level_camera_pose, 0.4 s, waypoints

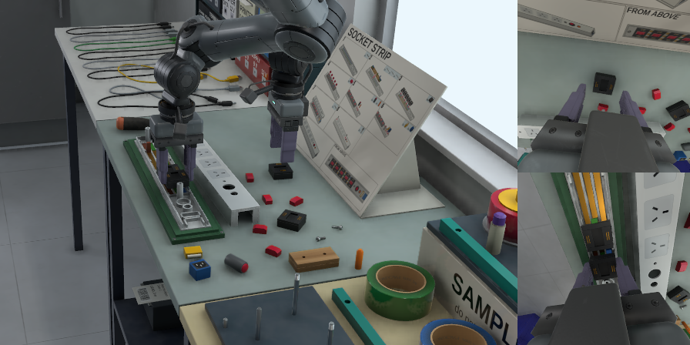R -127 731 1453, -1 100 0, 94 0 34, 43. L 86 724 1582, -1 100 0, 27 1 -96, 64. Base. Camera 786, 2 44 90, 100 -5 0
R468683613499600500594500534043 L522681645499600500527501404064 B500500500

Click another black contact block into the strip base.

R468685613500600500594500533033 L522681646499600500526500404064
